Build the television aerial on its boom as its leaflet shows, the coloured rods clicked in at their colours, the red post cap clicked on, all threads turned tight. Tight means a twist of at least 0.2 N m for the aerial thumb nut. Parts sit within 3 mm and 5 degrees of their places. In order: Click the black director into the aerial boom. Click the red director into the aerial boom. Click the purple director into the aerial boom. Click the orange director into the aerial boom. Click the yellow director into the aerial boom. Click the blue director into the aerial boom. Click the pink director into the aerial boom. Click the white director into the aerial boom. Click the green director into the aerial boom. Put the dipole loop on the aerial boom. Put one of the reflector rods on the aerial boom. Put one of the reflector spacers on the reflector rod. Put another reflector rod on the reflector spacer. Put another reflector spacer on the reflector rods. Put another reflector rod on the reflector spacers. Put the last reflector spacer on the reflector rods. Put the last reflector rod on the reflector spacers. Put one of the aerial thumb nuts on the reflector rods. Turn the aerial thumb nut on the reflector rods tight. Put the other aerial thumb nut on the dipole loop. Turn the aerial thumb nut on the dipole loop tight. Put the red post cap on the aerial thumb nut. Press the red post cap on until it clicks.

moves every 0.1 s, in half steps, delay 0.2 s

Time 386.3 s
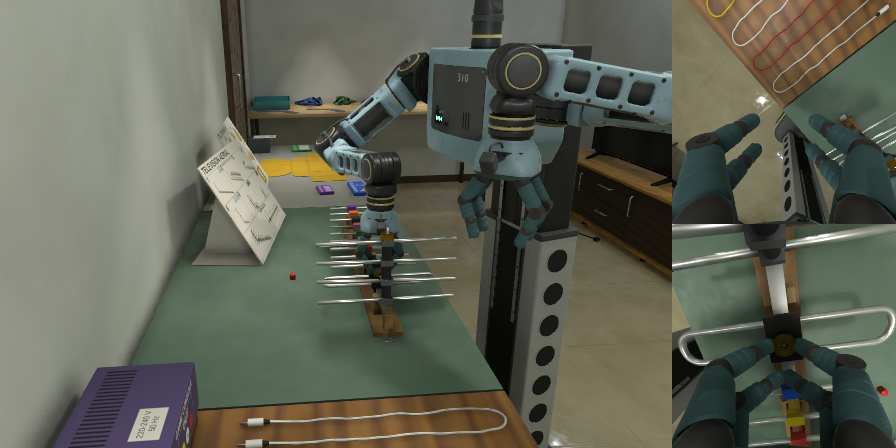C519 R521623531499600498401499515017t519484630i519517630m481505627r481495627e498571605 L557568435500600500418500557050t519533631i519467631m481467631r481533631e632528438

R518502481500660498500e509506469
R514502477500660498500e503498466
R508502475500660498500e499494466
R502502474500662500500e501496468
R496502476500662500500e504500472
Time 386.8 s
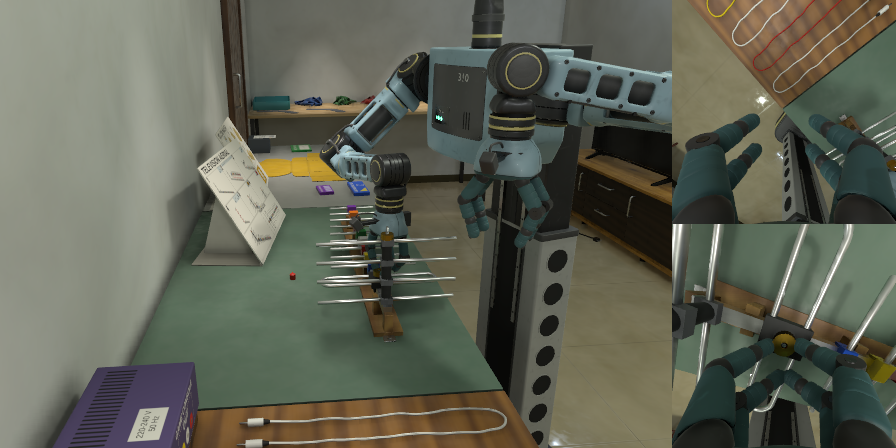C519 R525623528499600500466499594017t518484630i519517630m481505627r481495627e502575601 L557568435500600500418500557050t519533631i519467631m481467631r481533631e631528438

R490502477500662498500e502498476
R486502479500662498500e506502482
R479502482500662498500e505502488
R477502488500660500500e503502492
R474502494500660500500e504506500
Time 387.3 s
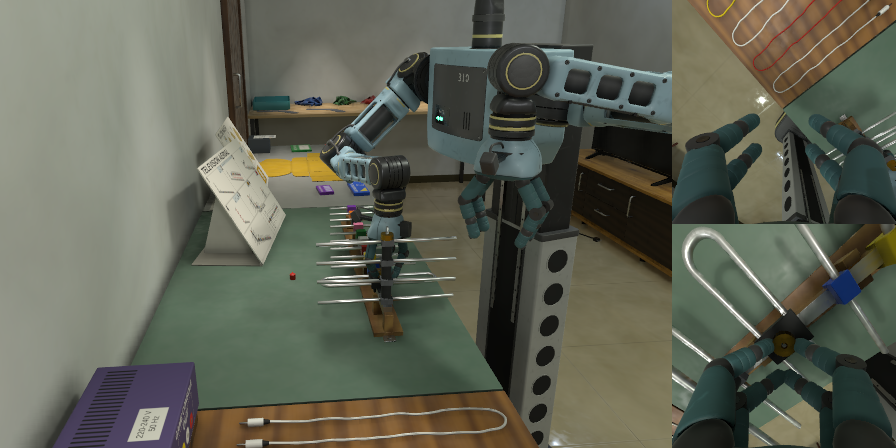C519 R524623523500600502568499574017t518484630i519517630m481505627r481495627e502575595 L557568435500600500418500557050t519533631i519467631m481467631r481533631e631528438

R472502500500660500500e503506506
R473502506500662500500e507510515
R473502510500658500500e514518519
R479502512500638500500
R485502513498610500500
